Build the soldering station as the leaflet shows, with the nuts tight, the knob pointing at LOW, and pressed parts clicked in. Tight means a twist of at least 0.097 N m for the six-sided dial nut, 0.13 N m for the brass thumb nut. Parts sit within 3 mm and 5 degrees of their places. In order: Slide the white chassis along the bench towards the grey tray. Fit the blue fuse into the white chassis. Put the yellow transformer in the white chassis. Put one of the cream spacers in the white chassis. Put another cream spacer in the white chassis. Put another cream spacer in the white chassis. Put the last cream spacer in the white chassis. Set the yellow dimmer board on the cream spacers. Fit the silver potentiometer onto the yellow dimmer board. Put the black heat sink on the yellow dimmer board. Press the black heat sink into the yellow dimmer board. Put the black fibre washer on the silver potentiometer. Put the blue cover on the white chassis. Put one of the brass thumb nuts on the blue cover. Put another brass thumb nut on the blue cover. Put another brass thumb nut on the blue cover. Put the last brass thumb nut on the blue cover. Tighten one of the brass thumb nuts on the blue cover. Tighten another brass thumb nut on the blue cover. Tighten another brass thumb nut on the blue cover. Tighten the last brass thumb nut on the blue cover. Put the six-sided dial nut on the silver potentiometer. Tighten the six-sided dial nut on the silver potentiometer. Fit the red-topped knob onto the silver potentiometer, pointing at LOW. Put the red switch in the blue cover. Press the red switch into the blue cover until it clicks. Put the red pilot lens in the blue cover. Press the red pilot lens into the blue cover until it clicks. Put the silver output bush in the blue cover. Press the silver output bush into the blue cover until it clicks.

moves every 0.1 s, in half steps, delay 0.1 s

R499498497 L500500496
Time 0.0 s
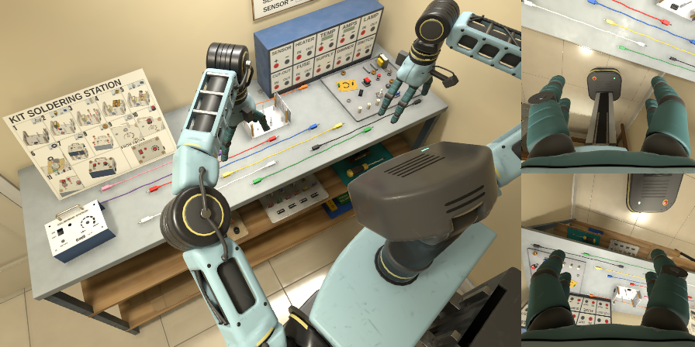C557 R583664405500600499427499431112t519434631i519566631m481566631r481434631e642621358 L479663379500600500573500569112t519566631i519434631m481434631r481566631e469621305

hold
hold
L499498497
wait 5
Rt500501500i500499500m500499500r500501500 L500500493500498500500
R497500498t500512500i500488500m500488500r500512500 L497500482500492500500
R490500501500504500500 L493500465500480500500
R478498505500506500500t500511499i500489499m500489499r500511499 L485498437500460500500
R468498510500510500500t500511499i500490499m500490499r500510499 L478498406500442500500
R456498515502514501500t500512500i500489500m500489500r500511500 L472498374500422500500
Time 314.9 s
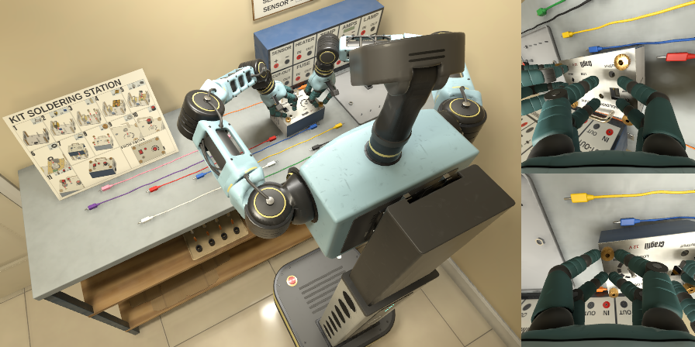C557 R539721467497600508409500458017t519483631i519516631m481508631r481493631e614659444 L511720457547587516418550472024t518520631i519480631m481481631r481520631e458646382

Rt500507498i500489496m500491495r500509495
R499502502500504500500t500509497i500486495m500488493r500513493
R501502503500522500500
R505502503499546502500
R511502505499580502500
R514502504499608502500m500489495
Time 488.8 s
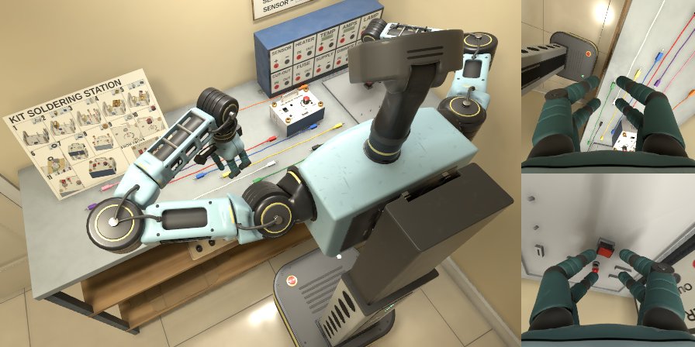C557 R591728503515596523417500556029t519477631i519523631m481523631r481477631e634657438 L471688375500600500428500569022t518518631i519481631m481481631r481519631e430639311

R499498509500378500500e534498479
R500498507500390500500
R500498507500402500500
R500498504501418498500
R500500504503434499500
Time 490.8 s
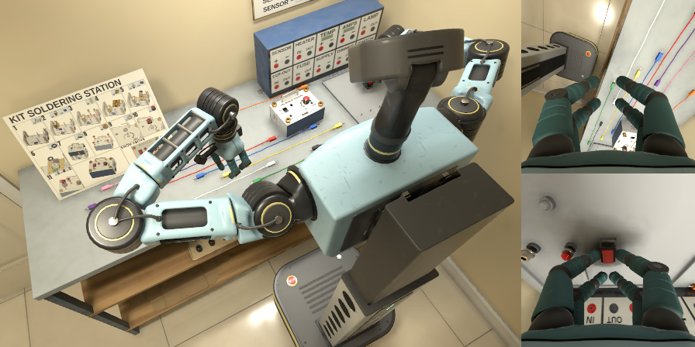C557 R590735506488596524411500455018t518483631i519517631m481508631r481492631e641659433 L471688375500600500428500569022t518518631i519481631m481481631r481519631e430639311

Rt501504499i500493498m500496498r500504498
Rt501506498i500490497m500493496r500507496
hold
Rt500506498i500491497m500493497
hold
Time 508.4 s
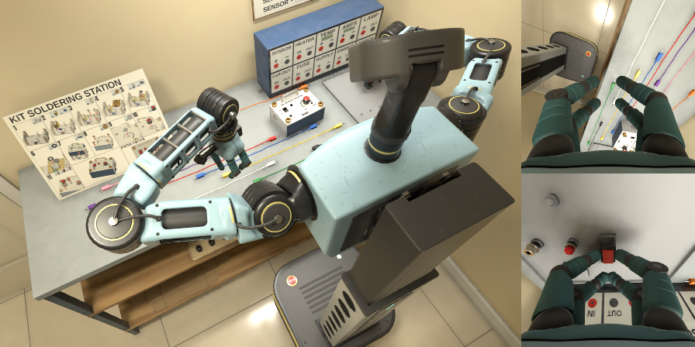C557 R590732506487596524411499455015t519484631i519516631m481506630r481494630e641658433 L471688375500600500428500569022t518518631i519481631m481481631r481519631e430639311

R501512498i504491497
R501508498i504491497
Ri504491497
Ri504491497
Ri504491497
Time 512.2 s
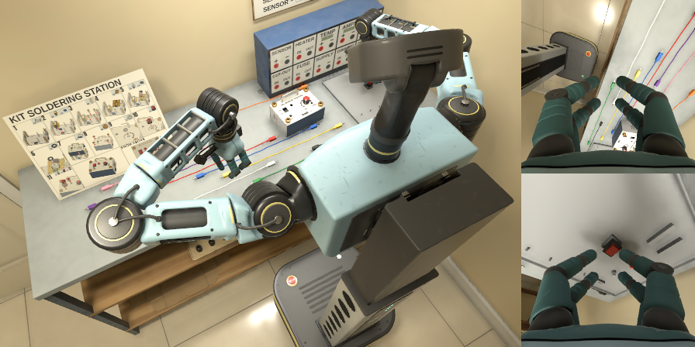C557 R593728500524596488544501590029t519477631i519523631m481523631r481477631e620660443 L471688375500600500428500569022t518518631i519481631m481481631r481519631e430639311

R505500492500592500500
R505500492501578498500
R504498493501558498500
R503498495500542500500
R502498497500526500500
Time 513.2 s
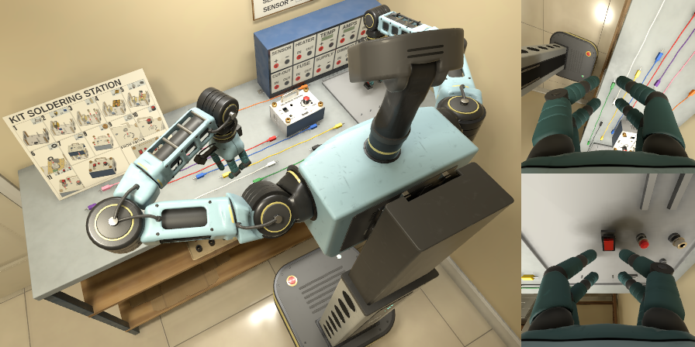C557 R594728499512596475589500545029t519477631i519523631m481523631r481477631e618661443 L471688375500600500428500569022t518518631i519481631m481481631r481519631e430639311

R502512497
R502524497500498500500
R504536498
R504538498501496498500
R504528498
hold
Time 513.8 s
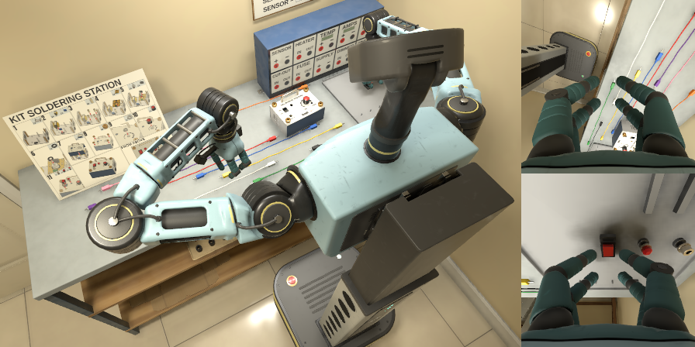C557 R594733499512596475589500546029t519477631i519523631m481523631r481477631e617663443 L471688375500600500428500569022t518518631i519481631m481481631r481519631e430639311

hold
R499500497t500505500i500494500m500496500r500504500
hold
Rt500505500i500494500m500496500r500504500
Rt500505500i500494499m500496500r500504500
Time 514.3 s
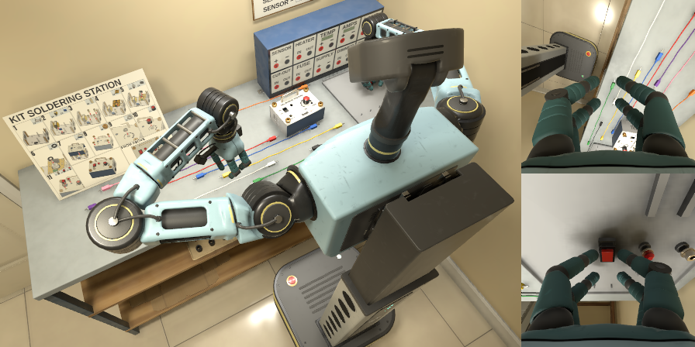C557 R594735498513596476588500547022t519481631i519519631m481520631r481480631e616664443 L471688375500600500428500569022t518518631i519481631m481481631r481519631e430639311

Rt500505500i500494499m500496500r500504500
Rt500499500i500499500m500496501r500504501
Rt500499499m500496500r500504500
Rm500495500r500504500
Rm500494500r500505500
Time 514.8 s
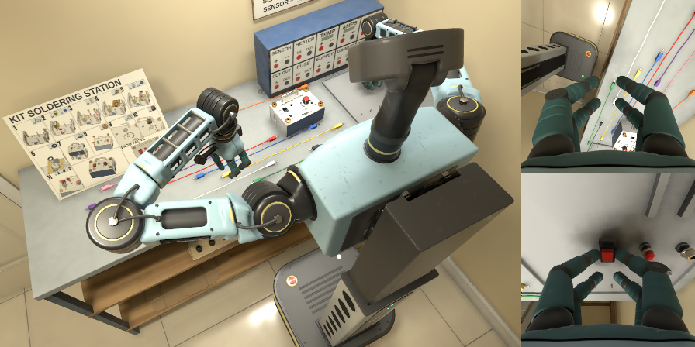C557 R594735498513596476588500547018t519482631i519517632m481515631r481485631e616664443 L471688375500600500428500569022t518518631i519481631m481481631r481519631e430639311

Rm500495500r500505500
Rt500499500m500495500r500505500
Rm500495500r500505500
Rm500495500r500505500
Rt500501500i500496499m500498499r500502499
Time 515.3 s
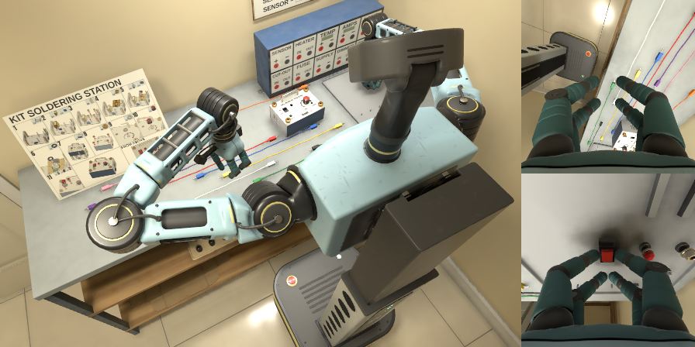C557 R594735498513596476589500547019t519481631i519517632m481508631r481492631e616664443 L471688375500600500428500569022t518518631i519481631m481481631r481519631e430639311

Rt500505499i500491497m500493497r500506497
Rt500506499i500490497m500492496r500508496
Rt500506498
hold
hold
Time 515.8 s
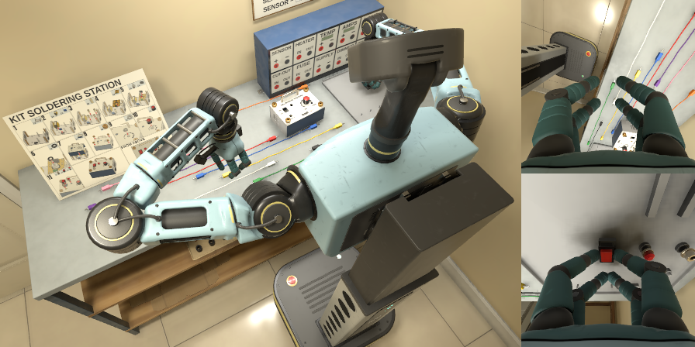C557 R594735499513596476589500547016t519482631i519514631m481506631r481493631e616664443 L471688375500600500428500569022t518518631i519481631m481481631r481519631e430639311

R501480498i500491497
R501458498
R499424497
R496398495
R484386488
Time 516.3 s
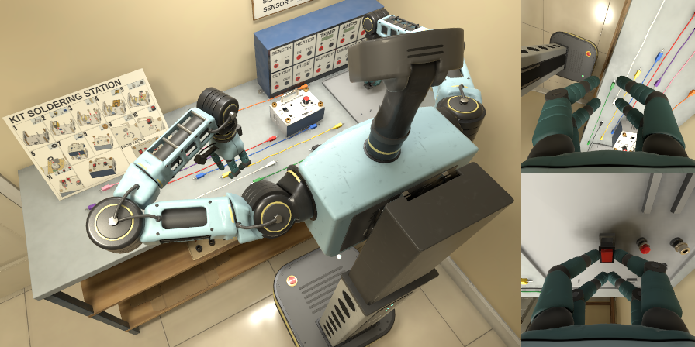C557 R594730499513596476589500547015t519483630i519514631m481506631r481493631e618662443 L471688375500600500428500569022t518518631i519481631m481481631r481519631e430639311

R466388479
R440412465e502464501
R415440452e488474504
R388468437497498501500e474486507
R368484428e458496511
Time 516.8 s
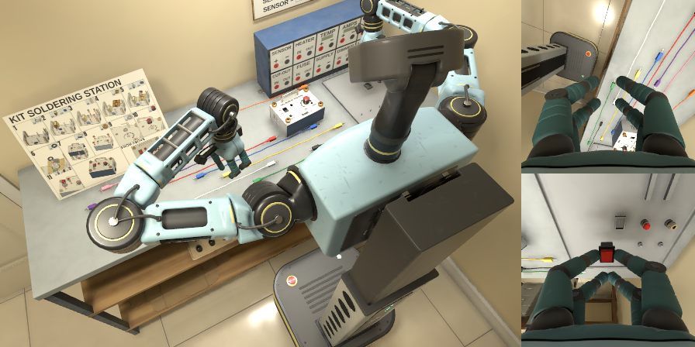C557 R586711494513596476588499547015t519483630i519514631m481506631r481493631e621654443 L471688375500600500428500569022t518518631i519481631m481481631r481519631e430639311

R350494419499496502500e442502513
R338498411e429506512
R329500408e414504510
R327500407499498502500e397504507
R329500408499496502500e384504501
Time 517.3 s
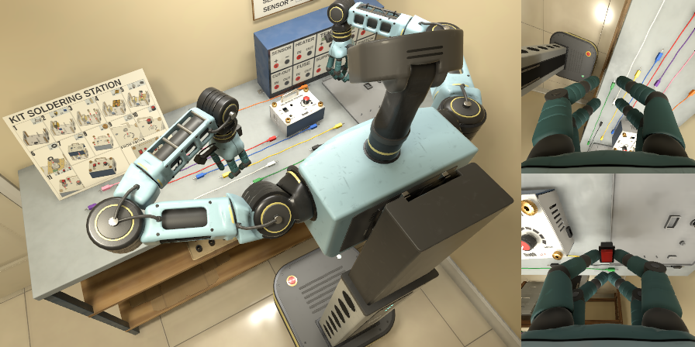C557 R557709479514596476587499548015t519483630i519514631m481506631r481493631e610654445 L471688375500600500428500569022t518518631i519481631m481481631r481519631e430639311

R337500410e379502493
R350500416
R363502424499498502500
R386512436
R410526448
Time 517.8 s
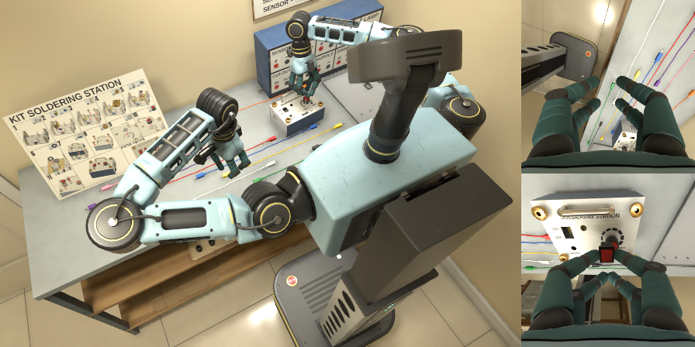C557 R525709463514596476586499550015t519483630i519514631m481506631r481493631e587654444 L470688375500600500428500569022t518518631i519481631m481481631r481519631e430639311

R440538465
R466544479
R486532489
R496518495
hold
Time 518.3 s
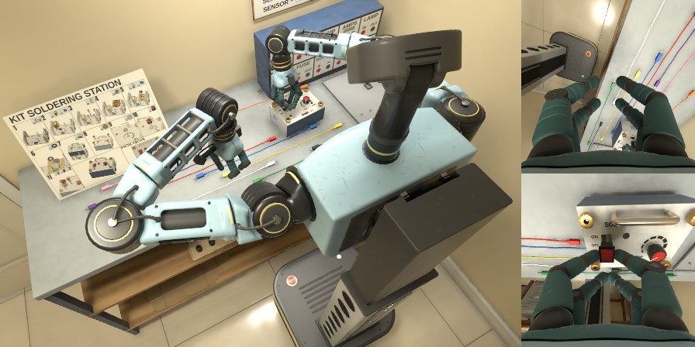C557 R512715456514596476586500551015t519483630i519514631m481506631r481493631e575658440 L470688375500600500428500569022t518518631i519481631m481481631r481519631e430639311

hold
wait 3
R504500500
R507500500
hold
hold
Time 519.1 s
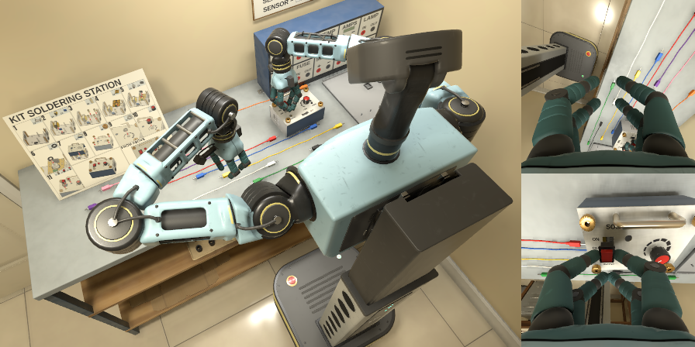C557 R512716456514596476586500551015t519483630i519514631m481506631r481493631e575658440 L470688375500600500428500569022t518518631i519481631m481481631r481519631e430640311

hold
hold
R503500499500498500500
R503506502499496497500
R503510502500494496500
R503512499
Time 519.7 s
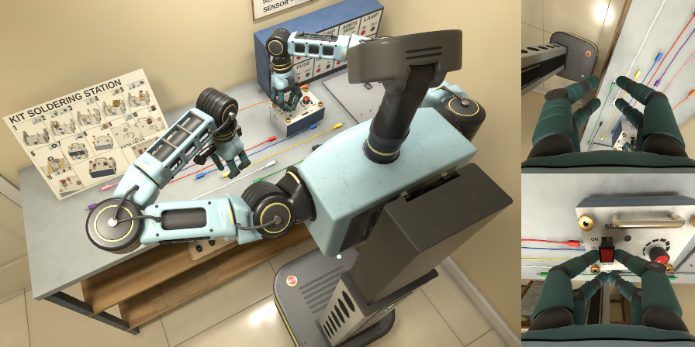C557 R512717456514596476586500551015t519483630i519514631m481506631r481493631e575659440 L470688375500600500428500569022t518518631i519481631m481481631r481519631e430640311

R503512499500496496500
R503512499
R503514499
R503514499
R504512498
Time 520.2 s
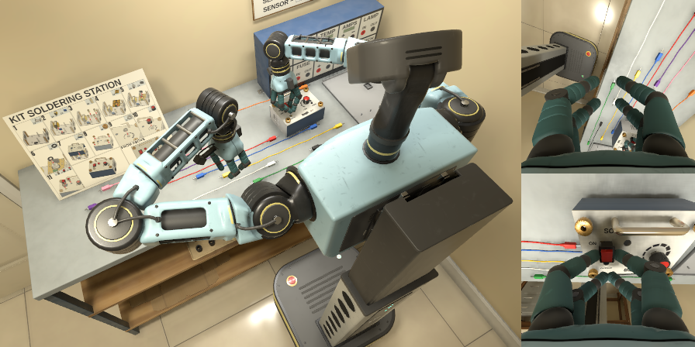C557 R512719456518596476585497553015t519483630i519514631m481506631r481493631e573660439 L470688375500600500428500569022t518518631i519481631m481481631r481519631e430640311

R504508498
R503506499
R503498499
hold
hold
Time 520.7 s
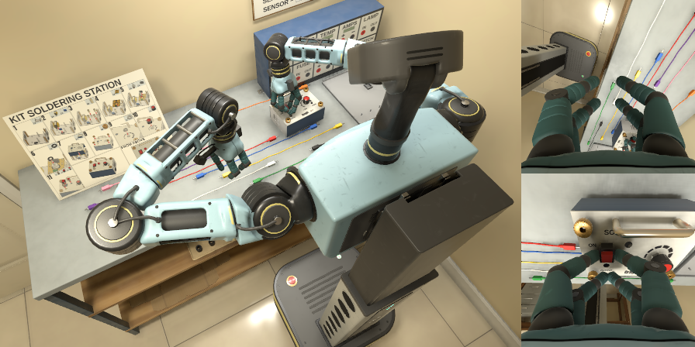C557 R513721456518596477584497554015t518483630i519514631m481506631r481493631e573660438 L471688375500600500428500569022t518518631i519481631m481481631r481519631e430639311

hold
hold
hold
R502500501
hold
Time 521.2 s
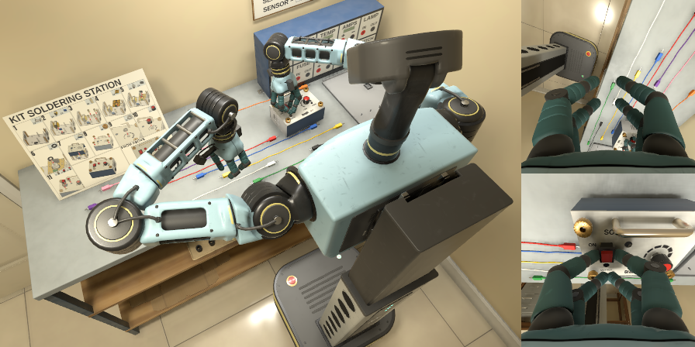C557 R513720456518596477584497553015t518483630i519514631m481506631r481493631e573660439 L470688375500600500428500569022t518518631i519481631m481481631r481519631e430640311

R501500503
hold
hold
hold
hold
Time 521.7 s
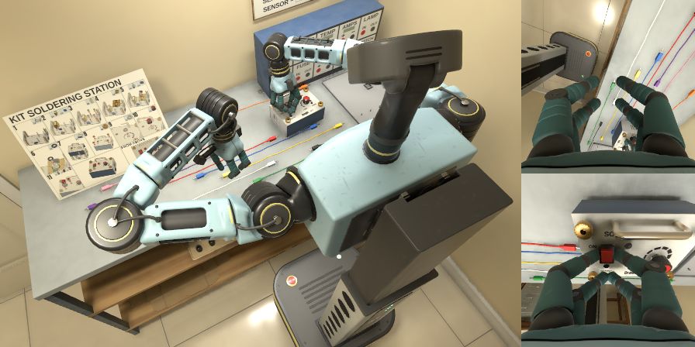C557 R512721457518596476584497554015t518483630i519514631m481506631r481493631e572660438 L470688375500600500428500569022t518518631i519481631m481481631r481519631e430640311

hold
R504500498
hold
hold
hold
R504500498
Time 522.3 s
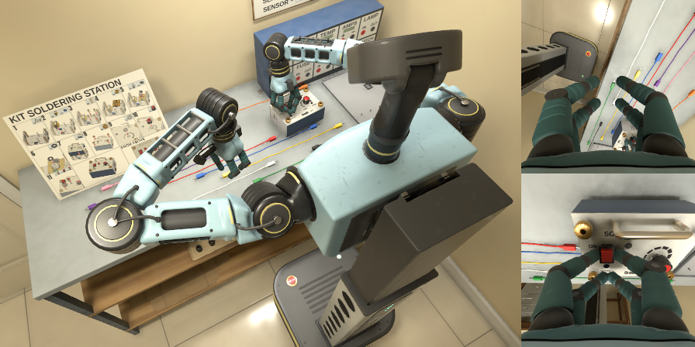C557 R512721456518596477584497554015t518483630i519514631m481506631r481493631e573660438 L470688375500600500428500569022t518518631i519481631m481481631r481519631e430640311

hold
R505500496
hold
hold
hold
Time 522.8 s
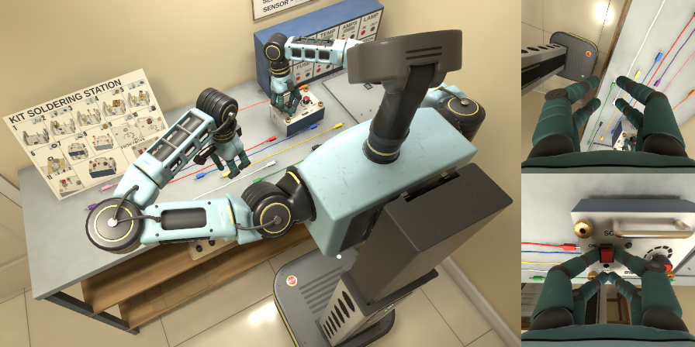C557 R512721456518596477584497553015t519483630i519514631m481506631r481493631e573660439 L470688375500600500428500569022t518518631i519481631m481481631r481519631e430640311

hold
Rt500502499i500495498m500496498r500504498
Rt499500500i500499500m500501500r500501500
Rt500498500i500502500m500502500r500498500
Rt500496500i500505500m500504500r500496500
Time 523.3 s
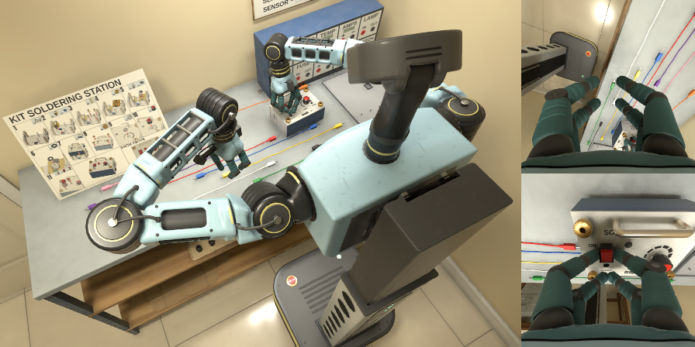C557 R513721456518596477584497554016t518482630i519514631m481506631r481493631e573660439 L470688375500600500428500569022t518518631i519481631m481481631r481519631e430640311

Rt501494500i500507500m500511500r500488500
Rt500493501i500507500m500513500r500488500
Rt500493501i500506500r500490500
Rt500494501i500502500
Rt500495501i500499500
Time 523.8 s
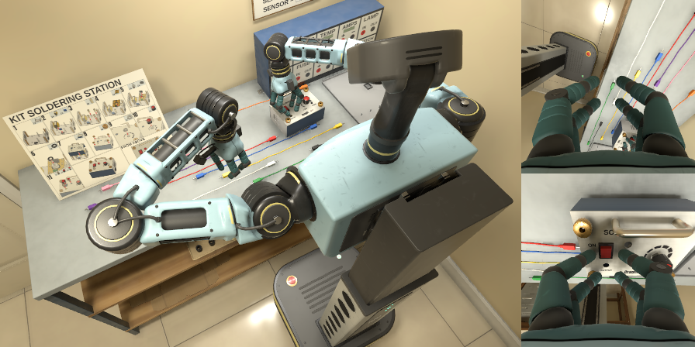C557 R513720456518596477584497553030t518476631i519522631m481519631r481481631e573660439 L471688375500600500428500569022t518518631i519481631m481481631r481519631e430640311

hold
hold
R502494497
R502488497502500501500
R504488498506500506500
R505490496510502511500t500505500
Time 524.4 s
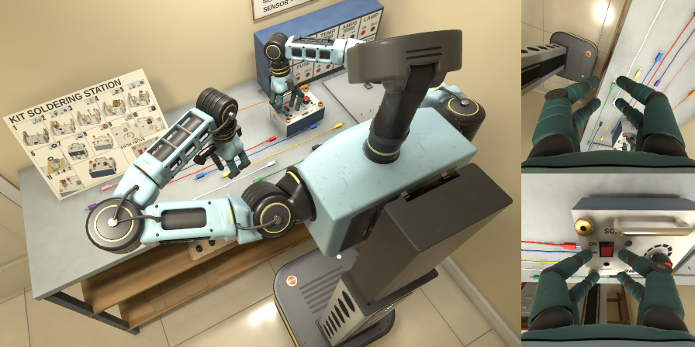C557 R512720456517596477584498553034t518471632i519521631m481521631r481479631e573660439 L470688375500600500428500569022t518518631i519481631m481481631r481519631e430640311

R507496493517502515500t500508500
R505498492520502517500
R505500492515500514500
hold
R504498498504500505500
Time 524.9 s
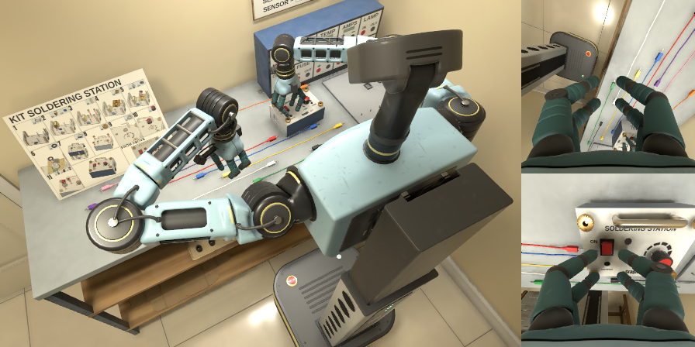C557 R513719455508599487585500553026t518479632i519521631m481521631r481479631e582659442 L471688375500600500428500569022t518518631i519481631m481481631r481519631e430640311

hold
hold
Rt500506500i500495500m500495500r500505500
hold
Rt500506499i500494500m500495500
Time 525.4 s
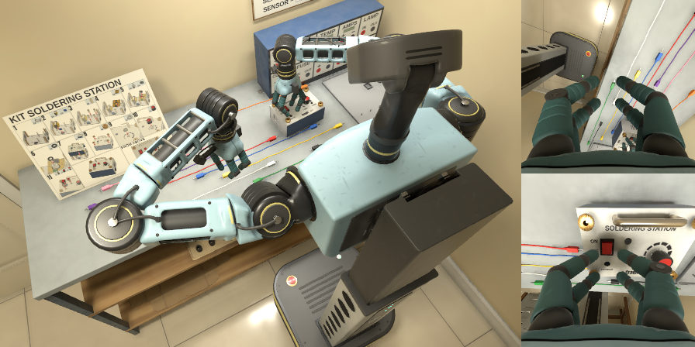C557 R513719455507599488585500553021t518482632i519519631m481519631r481481631e584659443 L470688375500600500428500569022t518518631i519481631m481481631r481519631e430640311

R501500498t500506499i500494500m500495500r500505500
Rt500506500i500495500m500495500r500504500
Ri500494500m500495500r500505500
Rt500505500i500494500m500495500r500505500
Rt500505500i500494500m500495500r500505500
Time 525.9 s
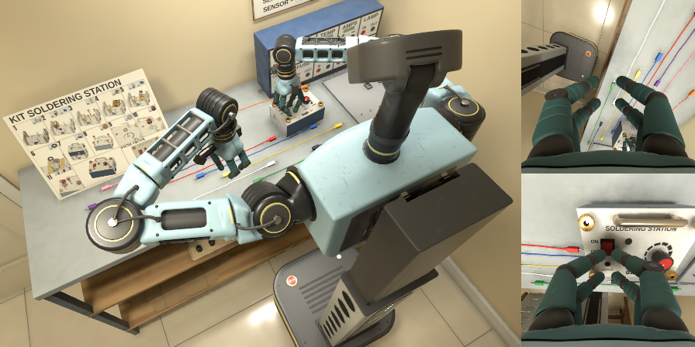C557 R513719455507599488585500553005t518490631i519511631m481512631r481488631e583659443 L470688375500600500428500569022t518518631i519481631m481481631r481519631e430640311

Rt500505500i500494500m500495500r500505500
Rm500495500r500505500
Rm500496500r500505500
Rt500505498i500493497m500495498r500504498
Ri500492497r500504498
Ri500493497
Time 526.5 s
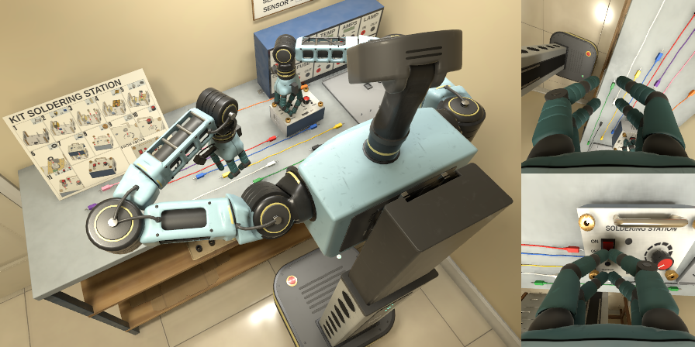C557 R513719455507599488585500553000t518494632i519507632m481506631r481493631e583659443 L470688375500600500428500569022t518518631i519481631m481481631r481519631e430640311

Rt500505498i500492497m500495498r500505498
hold
Rt500504498i500493497m500495498
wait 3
R503502499i500494497
R504506500t500503498
R504510500r500504498
R504514500
R504518500499500497500t500510495i500484491m500485492r500515492
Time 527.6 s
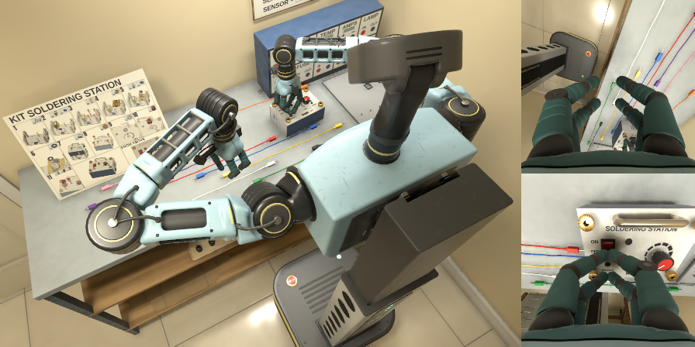C557 R513719455507599488585500553000t518494631i519506632m481506631r481493631e583659443 L470688375500600500428500569022t518518631i519481631m481481631r481519631e430640311

R504520500t500517491i500473483m500475484r500525485
R504524500t500520488i500469478m500471480r500529481
R504526500
R503530502i500469479
R503532502t501518491
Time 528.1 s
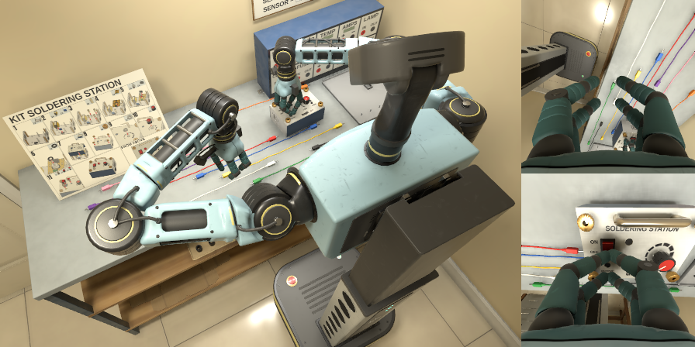C557 R513720455507599489585500553000t518497628i519506631m481505630r481495630e583660442 L471688375500600500428500569022t518518631i519481631m481481631r481519631e430639311

R503536502
R503540502t501519491i500468480
R501502506498500499500
R502502504497500498500
Ri500467479
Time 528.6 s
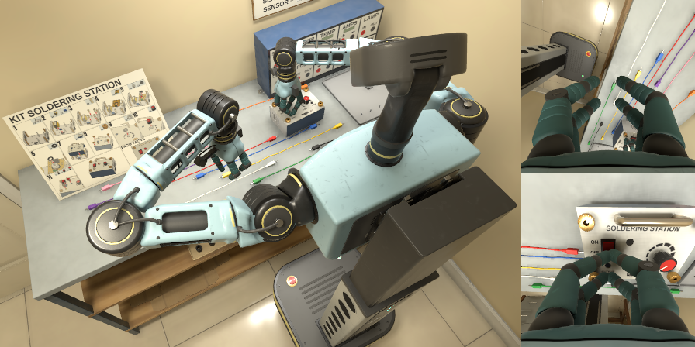C557 R513720455506599491585499553000t518498629i519507631m481505630r481495630e583660442 L471688374500600500428500569022t518518631i519481631m481481631r481519631e430639311

hold
hold
R503506502t501518489i500467478
R503500499500500500500
hold
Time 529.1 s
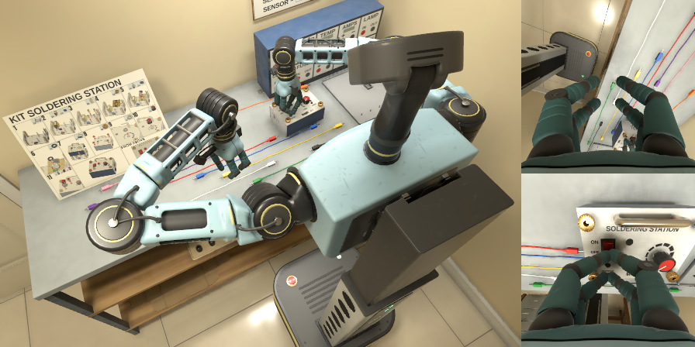C557 R513720455507599489585500553000t518498630i519507632m481505630r481495630e583660442 L471688375500600500428500569022t518518631i519481631m481481631r481519631e430639311

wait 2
R503498499
hold
Rt501517489m500472481r500527481
Ri500468478m500473481
Rt500516489i500469478m500474481r500526481
Rt500510492i500476483m500480485r500520486
Rt500498498i500493494m500496495r500504495
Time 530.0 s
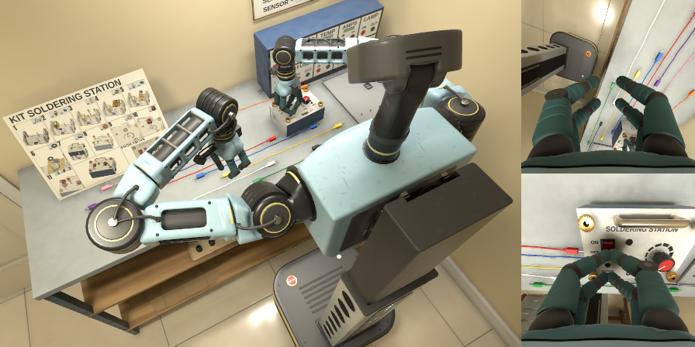C557 R513720455507599489585500553000t519498629i519507632m481505630r481495630e583660442 L470688375500600500428500569022t518518631i519481631m481481631r481519631e430640311

Rt500487502i500509500m500511501r500490501
Rt500486502i500513501m500514502r500487502
Ri500512502m500512502
Ri500506501m500506501r500494501
R503490499498500499500t500500501i500501500m500501500
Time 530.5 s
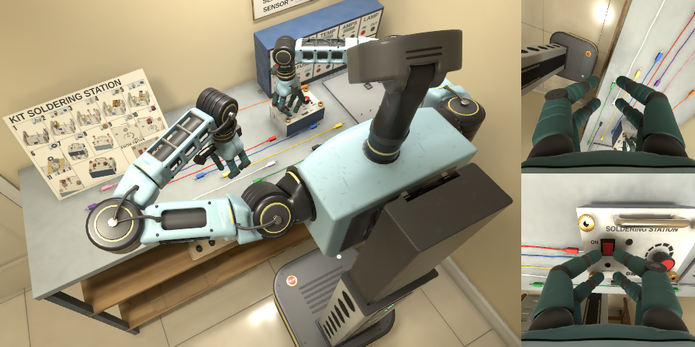C557 R513720455507599489585500553017t518483630i519516631m481516631r481484630e583660442 L470688375500600500428500569022t518518631i519481631m481481631r481519631e430640311

R504478500t500496500i500504500m500504500r500495500
R513466506498502499500t500497500r500496500
R526458511499506502500i500503500m500503500
R549464523499512502500i500501500m500501500r500499500
R574476537502518501500t500501500
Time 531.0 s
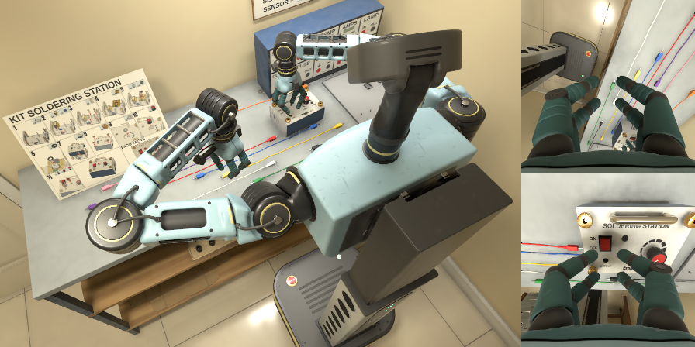C557 R514716456508599488585500552025t518479631i519521631m481521631r481479631e584658443 L470688375500600500428500569022t518518631i519481631m481481631r481519631e430640311

R600490551503526502500i500499500m500499500r500501500
R624496563503532502500e611492510
R644498575505538503500
R659498582506542501500m500499500
R671500588507546500500
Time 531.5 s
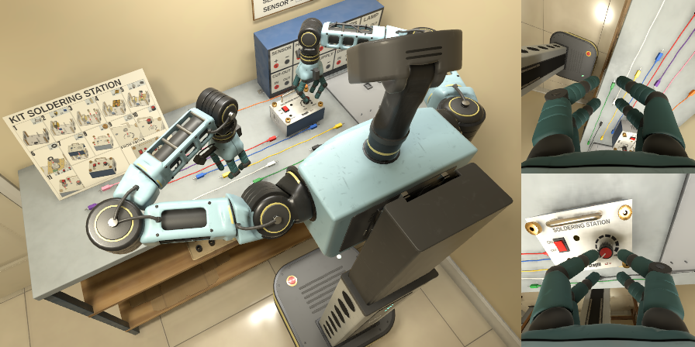C557 R533713466503599489593501536024t518480631i519520631m481520631r481480631e603657445 L470688375500600500428500569022t518518631i519481631m481481631r481519631e430640311

R679500590507548500500
R681500591507548500500
R680500593507548500500e593496468 L501500498
R675498590507546500500e575494471
R666500585507544497500e560490471
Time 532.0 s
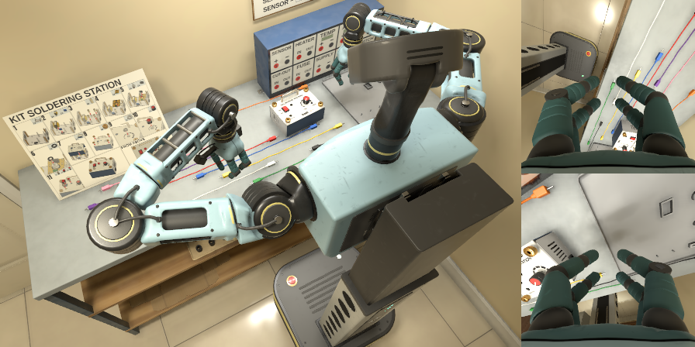C557 R567713485500600493600501505024t518480631i519520631m481520631r481480631e628657440 L471688375500600500428500569022t518518631i519481631m481481631r481519631e430640311

R650508577507540497500
R634520569507536497500
R609544556506528499500
R586568544504522498500
R558578529504514498500
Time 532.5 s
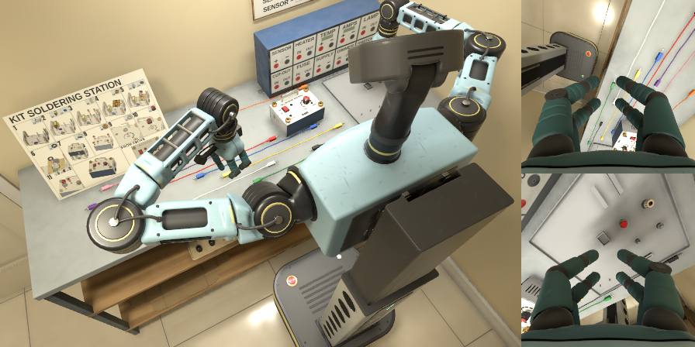C557 R596716500499600497597501478024t518480631i519520631m481520631r481480631e637656436 L471688375500600500428500569022t518518631i519481631m481481631r481519631e430640311

R531574515
R513554506503504499500
hold
hold
hold
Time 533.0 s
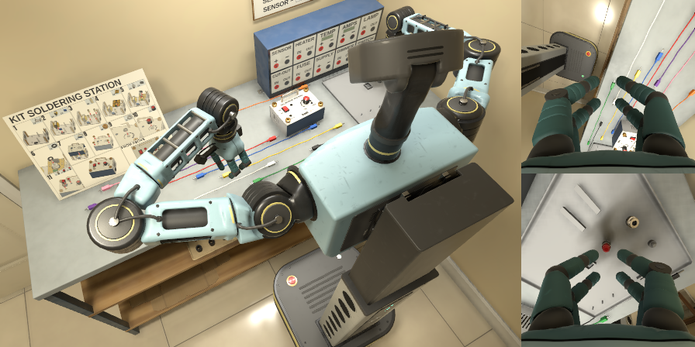C557 R604729504499600498596500471024t518480631i519520631m481520631r481480631e636661436 L471688375500600500428500569022t518518631i519481631m481481631r481519631e430640311

R499500497
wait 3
R499498497
R498498496
hold
R497498498
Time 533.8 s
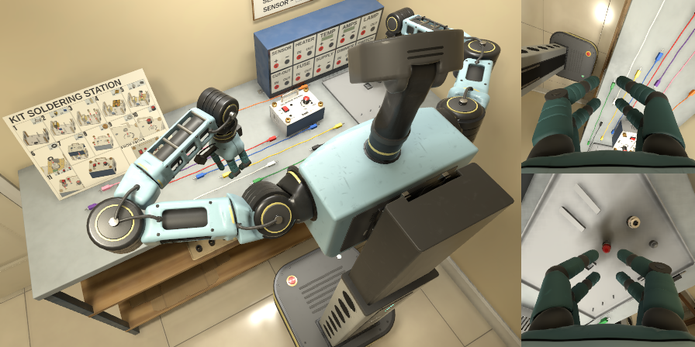C557 R604729504499600499596500471024t518480631i519520631m481520631r481480631e636661436 L471688375500600500428500569022t518518631i519481631m481481631r481519631e430640311

hold
hold
hold
R499510497
R500524496501500498500
R499534494503500499500
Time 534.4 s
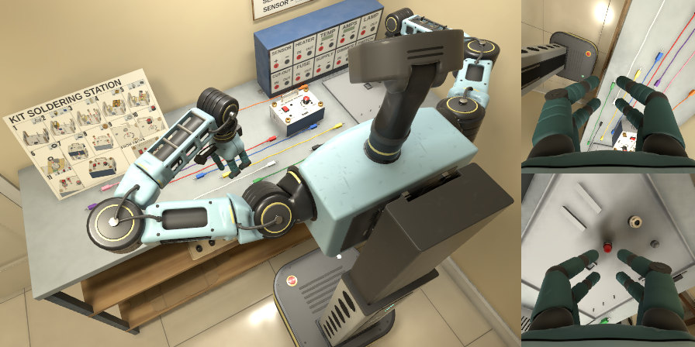C557 R603730504499600499596500471024t518480631i519520631m481520631r481480631e636661436 L471688375500600500428500569022t518518631i519481631m481481631r481519631e430640311

R499536494
R498526496503500499500
R499514497
hold
Rt500504501i500495500m500496501r500504501
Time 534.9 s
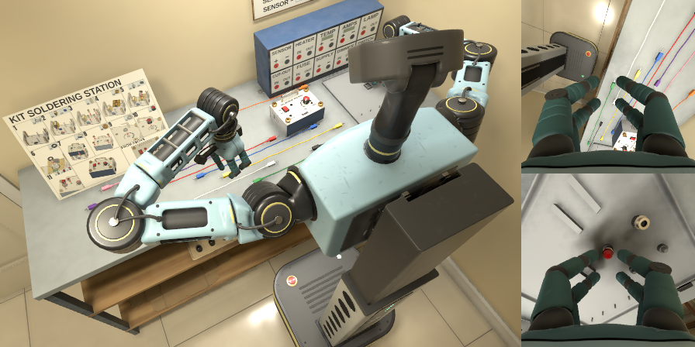C557 R603735504500600500596500471024t518480631i519520631m481520631r481480631e635663436 L471688375500600500428500569022t518518631i519481631m481481631r481519631e430640311

hold
Rt500505500i500495500m500495500r500505500
Rt500506500i500495500m500494500r500506500
Rt500506500i500495500m500494500r500506500
Rt500506500i500495500m500494500r500505500
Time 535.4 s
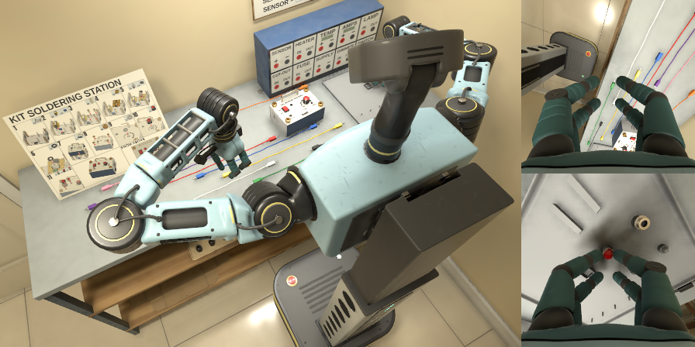C557 R603736504500600500596500471011t518486631i519514631m481513631r481486631e635663436 L471688375500600500428500569022t518518631i519481631m481481631r481519631e430640311

Rt500500499i500500499m500494500r500506500
Rm500494500r500506500
Ri500499499m500495500r500506500
Rt500505499i500493498m500496498r500504498
Rt500510497i500486495m500490494r500510494
